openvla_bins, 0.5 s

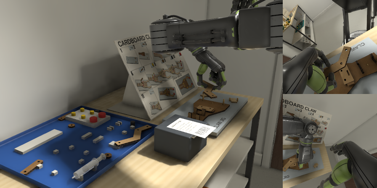R 328 -255 1000, 0 94 33, -29 -32 90, 96, tips 15 -12 123, 21 106 124, 4 106 125, -13 107 122, -28 104 102. L 243 -15 1111, -5 95 30, -89 -18 43, 9, tips 18 -30 107, 18 -62 108, 7 -45 63, -11 -43 56, -22 -42 51. Base. Camera 450, 0 -94 -33

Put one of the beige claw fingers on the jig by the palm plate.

128 128 128 128 128 128 255 128 128 128 128 128 128 128 128 128 128 128 128 128 128 128 175 121 156 126 193 154 0 128 128 128 128 128 128 128 128 128 128 128 128 128 128 128 128 128 128
